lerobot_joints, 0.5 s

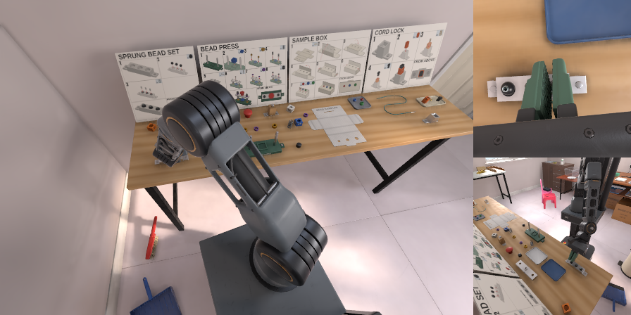R joints -29 39 110 -103 23 -49, 562 198 61, 67 -6 -74, -9 -100 1, 6. Torso joints 485. Camera 8 141 703, 54 -20 -81, -35 -94 0
{"j1.pos": -29.2, "j2.pos": 39.1, "j3.pos": 109.7, "j4.pos": -103.5, "j5.pos": 23.1, "j6.pos": -49.1, "grip.pos": 7, "t1.pos": 485.2}

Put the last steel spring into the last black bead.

{"j1.pos": -29.1, "j2.pos": 40.1, "j3.pos": 109.3, "j4.pos": -105.0, "j5.pos": 23.2, "j6.pos": -47.5, "grip.pos": 5, "t1.pos": 485.2}
